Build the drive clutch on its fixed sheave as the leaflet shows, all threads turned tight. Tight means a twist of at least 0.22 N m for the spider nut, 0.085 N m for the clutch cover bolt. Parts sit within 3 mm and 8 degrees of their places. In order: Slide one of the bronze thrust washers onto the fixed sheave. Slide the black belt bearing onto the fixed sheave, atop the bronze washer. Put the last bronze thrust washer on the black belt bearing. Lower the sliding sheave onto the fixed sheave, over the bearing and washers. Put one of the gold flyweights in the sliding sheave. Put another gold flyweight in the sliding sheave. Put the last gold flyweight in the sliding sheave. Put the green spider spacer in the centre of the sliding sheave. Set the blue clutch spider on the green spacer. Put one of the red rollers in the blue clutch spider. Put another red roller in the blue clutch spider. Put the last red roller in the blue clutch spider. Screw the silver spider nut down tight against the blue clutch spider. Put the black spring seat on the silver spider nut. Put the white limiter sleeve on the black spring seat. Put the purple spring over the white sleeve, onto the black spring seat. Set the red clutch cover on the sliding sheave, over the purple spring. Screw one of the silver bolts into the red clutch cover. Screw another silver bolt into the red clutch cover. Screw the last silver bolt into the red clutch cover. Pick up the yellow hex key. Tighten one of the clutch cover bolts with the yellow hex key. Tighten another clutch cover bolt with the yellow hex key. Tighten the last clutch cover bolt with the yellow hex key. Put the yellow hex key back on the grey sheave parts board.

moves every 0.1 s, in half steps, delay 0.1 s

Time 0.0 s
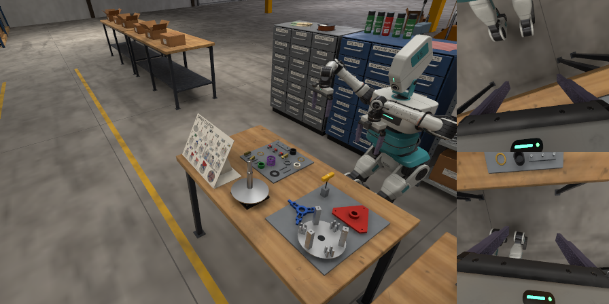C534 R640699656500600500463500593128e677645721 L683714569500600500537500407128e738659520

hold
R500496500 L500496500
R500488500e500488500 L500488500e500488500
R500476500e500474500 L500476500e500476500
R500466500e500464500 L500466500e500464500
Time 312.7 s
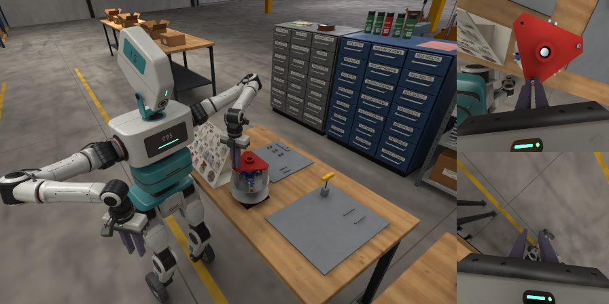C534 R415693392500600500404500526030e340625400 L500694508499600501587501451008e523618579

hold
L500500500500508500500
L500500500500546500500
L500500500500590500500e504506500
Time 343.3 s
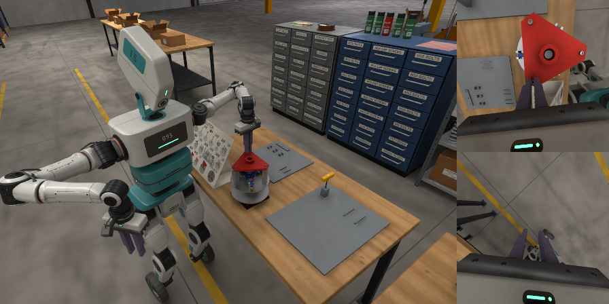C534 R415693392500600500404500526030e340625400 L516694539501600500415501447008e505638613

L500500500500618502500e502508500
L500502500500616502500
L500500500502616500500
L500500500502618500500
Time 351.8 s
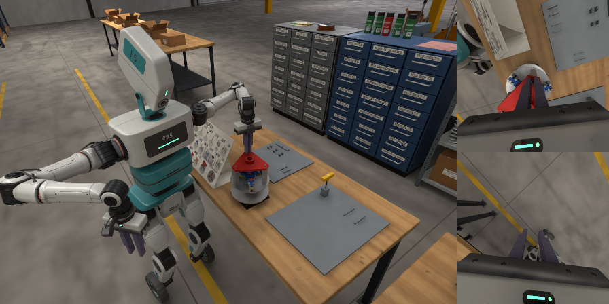C534 R415693392500600500404500526030e340625400 L516694539500600500593500538009e505640613

hold
L500500500500500500510
hold
hold
hold
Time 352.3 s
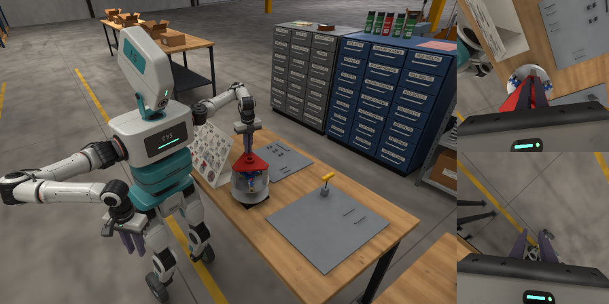C534 R415693392500600500404500526030e340625400 L516694539500600500593500536017e505640613

L500500500500490500500
L500500500500450500500
L500500500500406500500
L500500500500386500500
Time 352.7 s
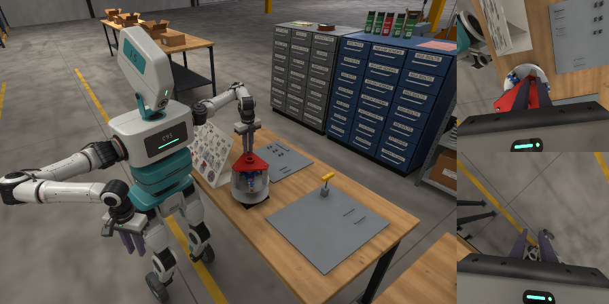C534 R415693392500600500404500526030e340625400 L516694539500600500574500568019e505640612

L500500500500384500500
L500500500500382500500
L500500500500382500500e502504500
L500500500500384498500
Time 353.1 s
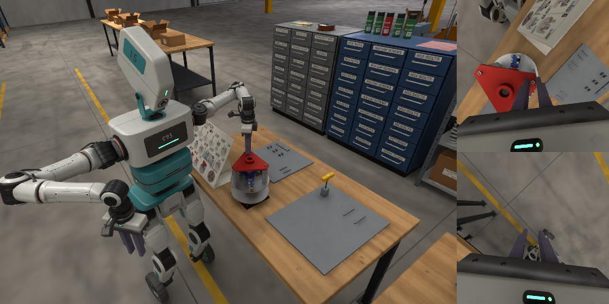C534 R415693392500600500404500526030e340625400 L516694539500600501504499600019e506639612

L500500500498384498500
L500500500498382500500
L500498500500382500500
L500500500500382500500
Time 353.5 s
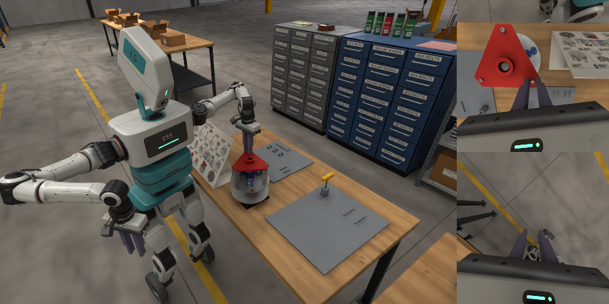C534 R415693392500600500404500526030e340625400 L516694539501600500425500566019e505639613

L500500500498382500500
L500500500498384500500
L500500500500384500500e504504498
L500500498500382500500
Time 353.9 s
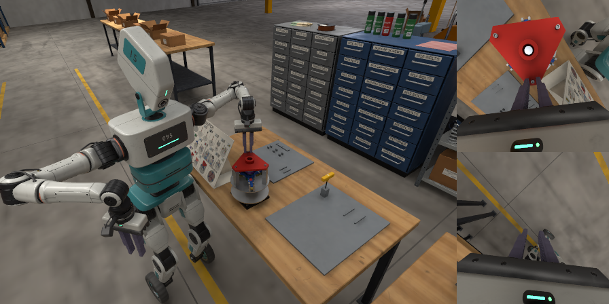C534 R415693392500600500404500526030e340625400 L516694540500600500402500482019e505638613

L500500500500382498500
L500500502500384500500
L500500500500384500500
L500500500500382500500
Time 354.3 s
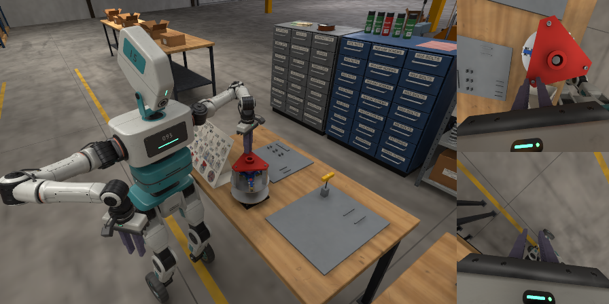C534 R415693392500600500404500526030e340625400 L516694539500600500452500412019e505639613

L500500500500382498500
L500500500500382498500e502506500
L500500500500384500500
L500500500498384500500
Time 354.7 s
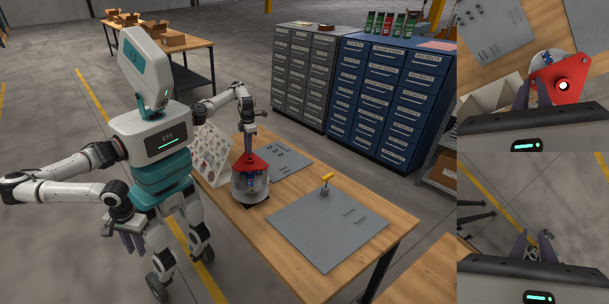C534 R415693392500600500404500526030e340625400 L516694539501600500539500408019e505639613

L500500500500382500500
L500500500500382500500
L500500498500392500481
L500500500500434500500
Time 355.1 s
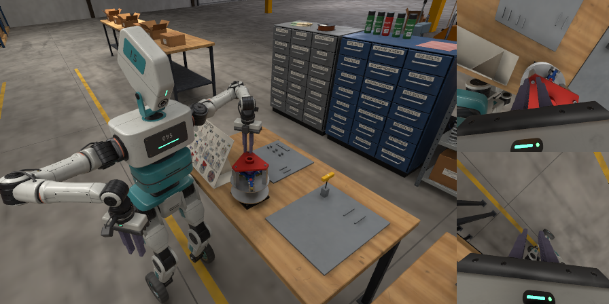C534 R415693392500600500404500526030e340625400 L516694539500600500596500472019e505638613

L500500500500476500500
hold
hold
hold
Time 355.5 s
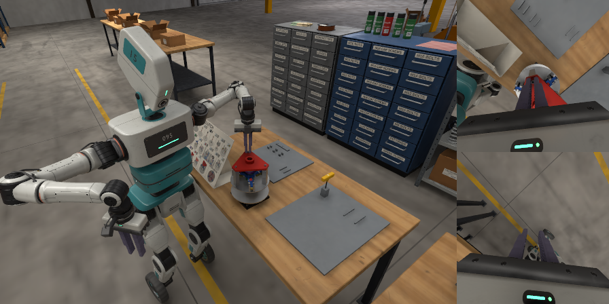C534 R415693392500600500404500526030e340625400 L516694539500600500600500492008e505638613

L500500500500510500500
L500500500500550500500
L500500500500594500500
L500500500500614500500
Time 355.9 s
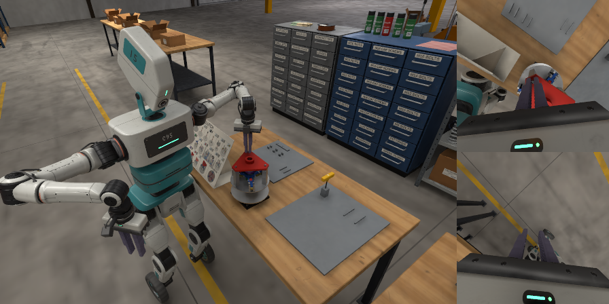C534 R415693392500600500404500526030e340625400 L516694539500600500594500466007e505638613

L500500500500616500500
L500500500500616500500e502508500
L500500500500618500500
L500500500502618500500
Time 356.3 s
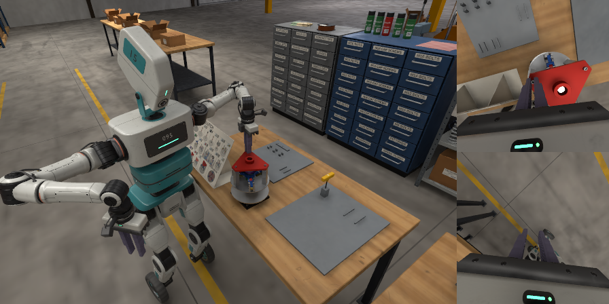C534 R415693392500600500404500526030e340625400 L516694539501600500533500406007e505639613

L500500500502618500500
L500500500500618500500
L500500500500616502500
L500500500502616500500
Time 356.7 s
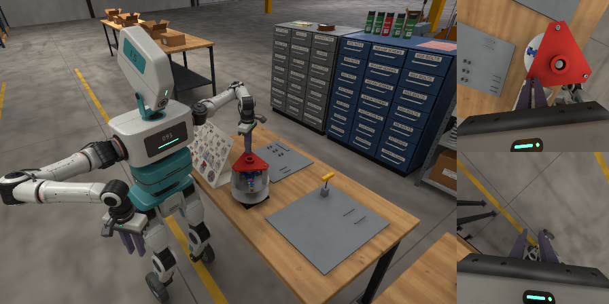C534 R415693392500600500404500526030e340625400 L516694539501600500446500416007e505639613

L500500500502618500500
L500500500500618500500
L500500502500616500500
L500500500500616500500e502508500
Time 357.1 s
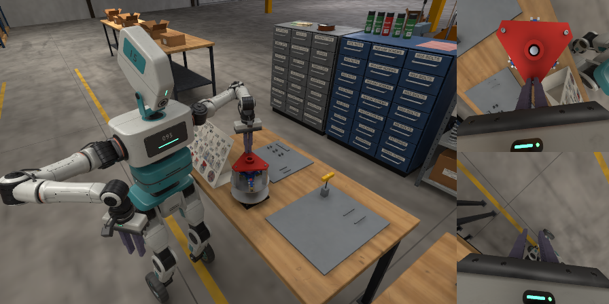C534 R415693392500600500404500526030e340625400 L516694539501600500401501489007e505639613

L500500500502618500500
L500500500502618500500
L500500502502618500500
L500500500500618500500
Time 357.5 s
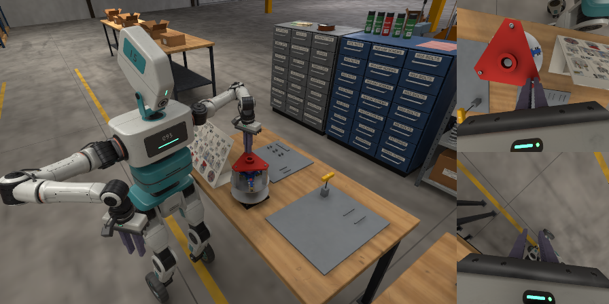C534 R415693392500600500404500526030e340625400 L516694539501600500429500571007e505640613

L500500500502616500500
L500500500502616500500
L500500500502618502500
L500500500500618502500
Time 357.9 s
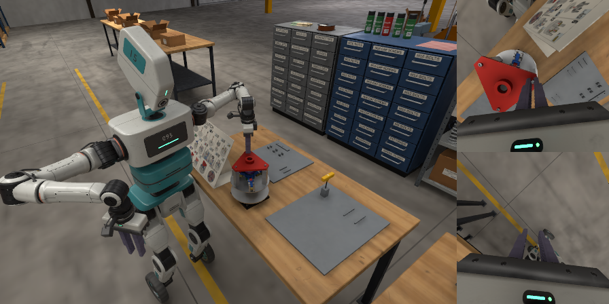C534 R415693392500600500404500526030e340625400 L516694539500600500522500597007e506640612

L500500500500618500500
L500500500500616500500
L500500500500608500511e502508500
L500500500500568500500
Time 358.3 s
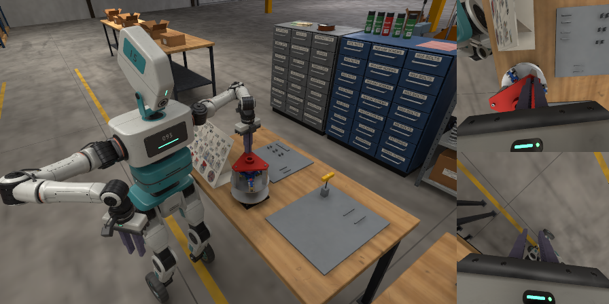C534 R415693392500600500404500526030e340625400 L516694539500600500584500554007e505639613

hold
hold
L500500500500500500500
hold
hold
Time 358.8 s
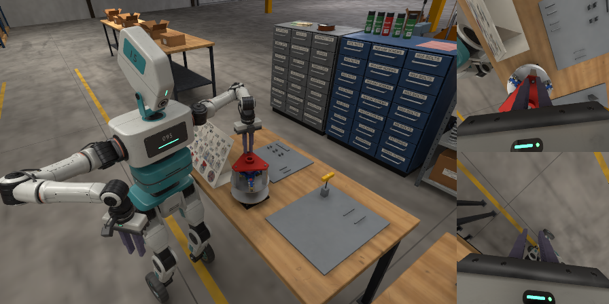C534 R415693392500600500404500526030e340625400 L516694539500600500593500536018e505640613

hold
L500490500
L500476500
L500460500
L500450500
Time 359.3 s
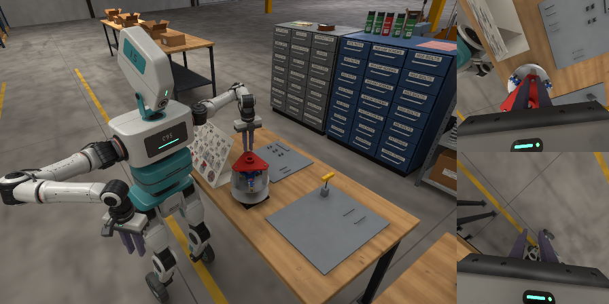C534 R415693392500600500404500526030e340625400 L516690539500600500593500536018e506641612

L500450500
L500460500
L500474500
L500486500
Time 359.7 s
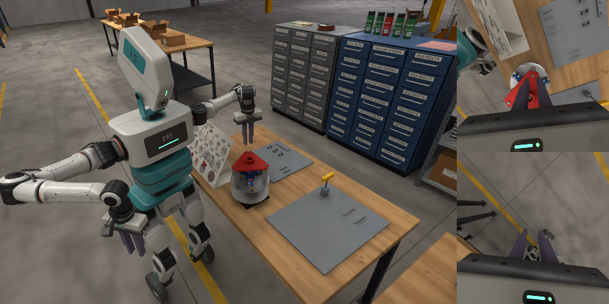C534 R415693392500600500404500526030e340625400 L516680539500600500593500536018e509641609

L500494500
hold
hold
B500500499
B500500489
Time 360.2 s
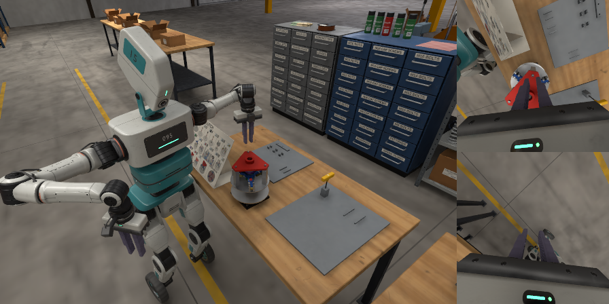C534 R415693392500600500404500526030e340625400 L516679539500600500593500536018e510641608

B500500471
R498500498 L498500498 B500500455
B500500448
R498500500 L500500498 B500500452
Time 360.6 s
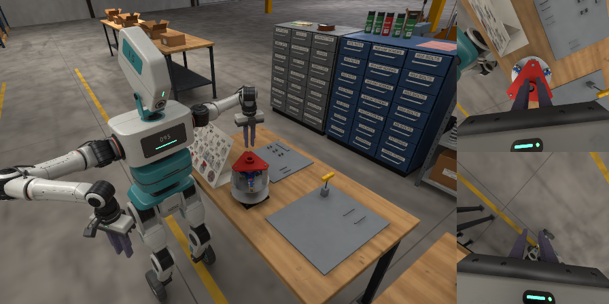C534 R402693391500600500407500536030e331625405 L517679528500600500596500527018e517641599

B500500464
B500500482
R502500500 L500500502 B505500496
R504500500 B516500502
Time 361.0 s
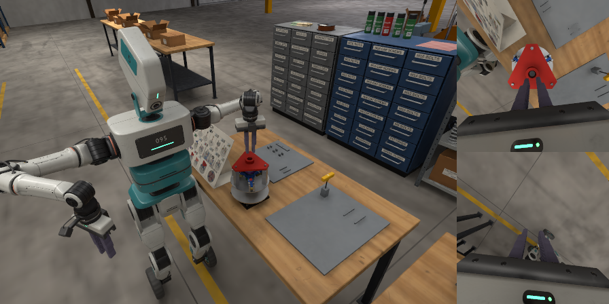C534 R390693392500600500410500544030e318625414 L517679517500600500598500518018e525642586

B530500502
B542500500
B551500500
L502500500 B557500500
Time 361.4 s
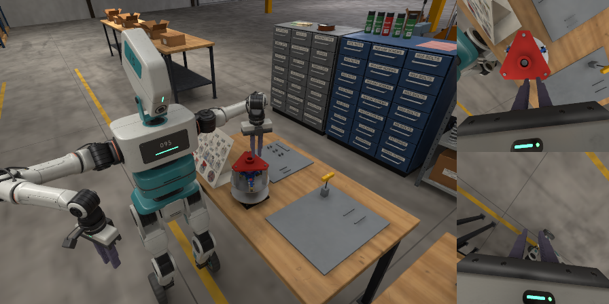C534 R399693380500600500410500544030e325625404 L525679506500600500598500518018e531641577

B561500501
B561500501
B558500501
B552500500
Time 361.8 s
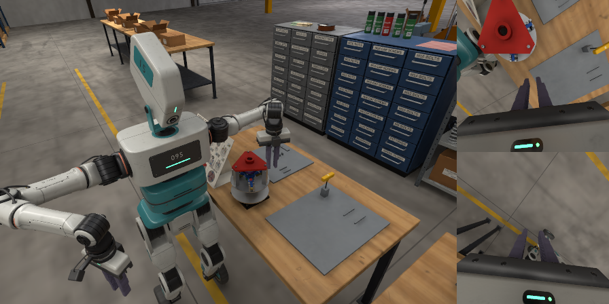C534 R414693357500600500410500544030e340625382 L541679484500600500598500519018e546641555

B543500500
B532500500
B519500500
hold
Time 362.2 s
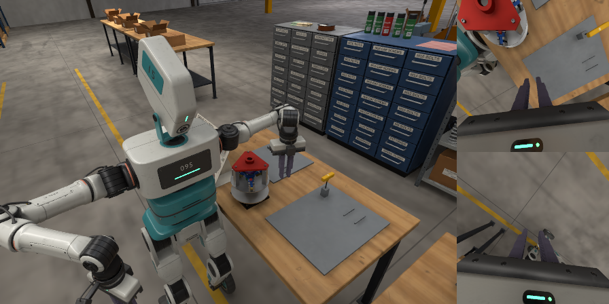C534 R424693342499600500410499543030e352625365 L551679469500600500598500519018e557641539

hold
hold
R500500500
hold
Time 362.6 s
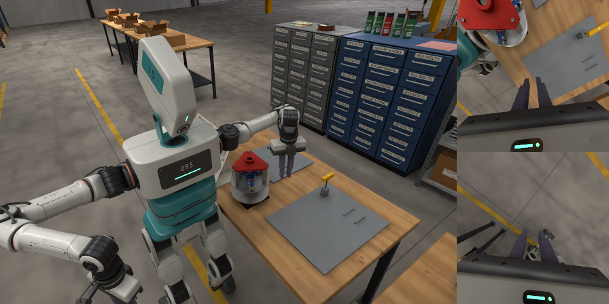C534 R424693343500600500410500544030e352625364 L551679469500600500598500519018e558641538

hold
hold
hold
B500500503
B500500509
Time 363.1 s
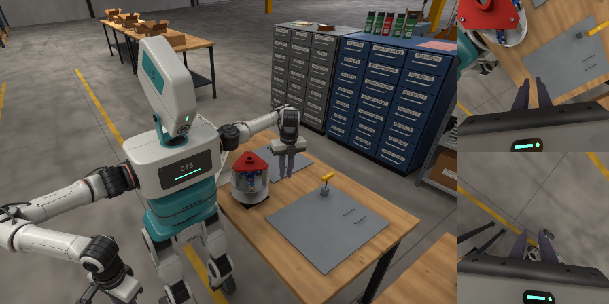C534 R424693342500600500410500543030e353625364 L551679469500600500598500519018e557641538

B500500516
B500500521
R502500500 B500500527
L500500502 B500500533
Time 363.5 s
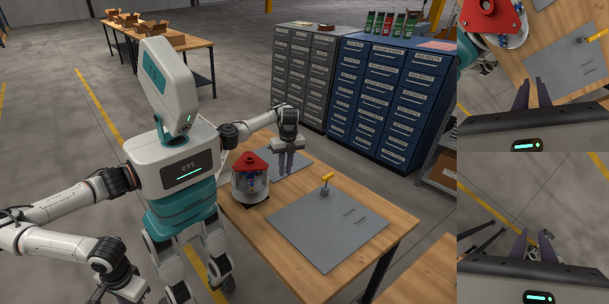C534 R430693342500600500408500540030e357625361 L551679474500600500597500523018e555641543

B500500538
B500500543
B500500548
B500500553
